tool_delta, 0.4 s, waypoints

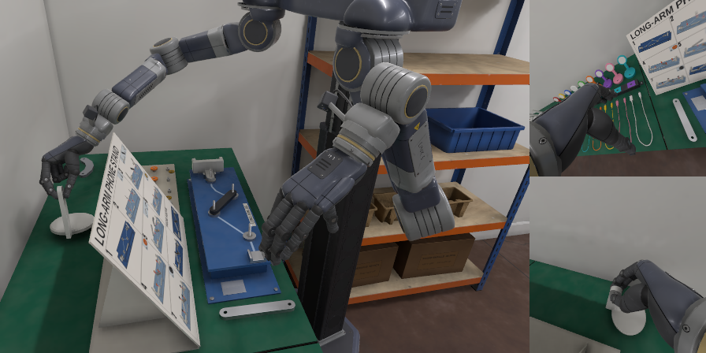R -444 478 766, 12 85 -52, -98 0 -22, 4, tips 15 39 124, 24 57 125, 6 58 126, -10 41 57, -21 40 52. L 75 334 452, 0 100 0, 87 0 50, 96, tips 15 12 123, 21 -106 124, 4 -106 125, -13 -107 122, -28 -104 102. Base. Camera 613, 3 47 88, 100 -6 0

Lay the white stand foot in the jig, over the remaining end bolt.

R460507456474500542496t504529486i497485494m499485492r499502499l500501499 L500500500 B500500500
